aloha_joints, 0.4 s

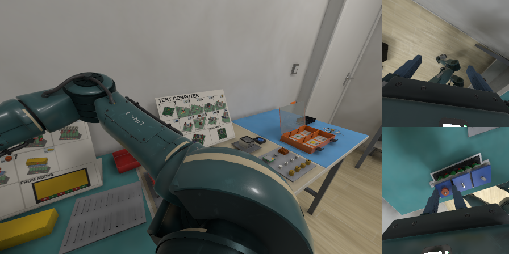R joints 112 21 -107 100 -70 78 127, 426 -43 104, 0 0 -100, -80 -60 0, 32. L joints 82 135 -65 135 -73 100 -118, 141 469 140, 0 0 -100, 87 -50 0, 110. Torso joints 282. Base. Head -74 26. Camera 54 -89 441, 24 -87 -44, -96 -27 0
[1.439, 2.357, -1.142, 2.350, -1.266, 1.743, -2.056, 1.00, 1.962, 0.367, -1.864, 1.745, -1.228, 1.370, 2.221, 0.29, 0.282, 0.000, 0.000, 0.000, -1.300, 0.451]

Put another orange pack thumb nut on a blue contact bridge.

[1.439, 2.358, -1.141, 2.350, -1.266, 1.744, -2.055, 1.00, 2.036, 0.513, -1.856, 1.824, -1.189, 1.428, 2.286, 0.29, 0.282, 0.000, 0.000, 0.000, -1.298, 0.451]
